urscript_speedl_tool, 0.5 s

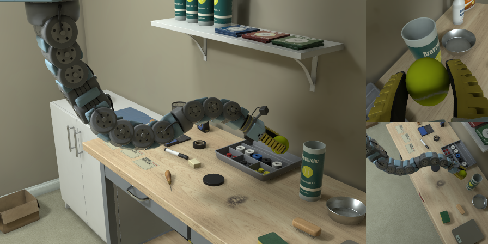R 340 682 1505, 85 52 -9, -11 0 -99, 57. Base. Camera 887, -1 36 93, 100 1 0

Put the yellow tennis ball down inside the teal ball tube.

speedl(in_tool([0.088, -0.012, -0.058, -0.02, 0.00, 0.02]), a=5)
rq_move(101)
set_base([0.000, 0.000, 0.000])
